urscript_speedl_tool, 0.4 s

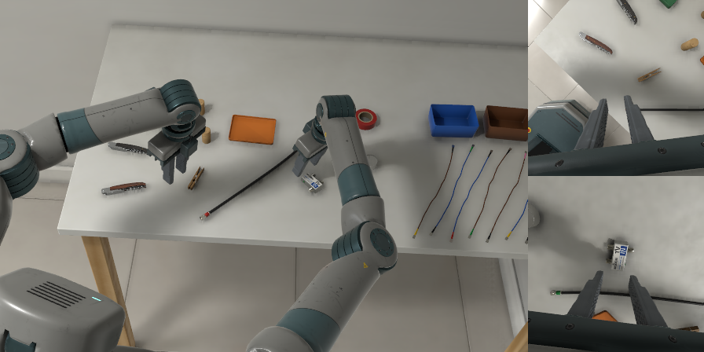R 155 1331 1073, -16 97 19, -76 0 -66, 46. L -155 1222 956, -11 99 11, 63 -1 77, 30. Camera 1383, 3 79 61, 100 -4 0

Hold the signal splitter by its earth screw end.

speedl(in_tool([0.000, 0.000, 0.000, 0.00, 0.00, 0.00]), a=5) # right
rq_move(163) # right
speedl(in_tool([-0.015, 0.023, 0.037, -0.25, 0.07, 1.41]), a=5) # left
rq_move(196) # left
